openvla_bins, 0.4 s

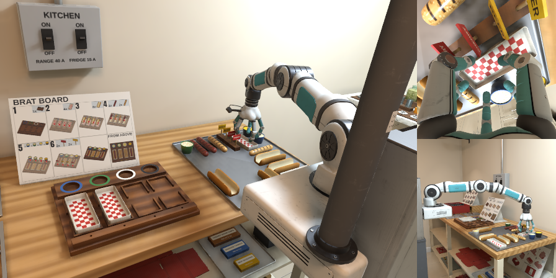R 180 -20 1508, -9 89 44, 80 -19 57, 77, tips 0 -47 147, 44 -15 147, 27 37 147, -27 38 147, -44 -15 147. Base. Camera 688, 9 -89 -44

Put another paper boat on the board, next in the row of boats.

126 143 135 129 128 128 124 128 128 128 128 128 128 128 128 128 128 128 128 128 128 128 128 128 128
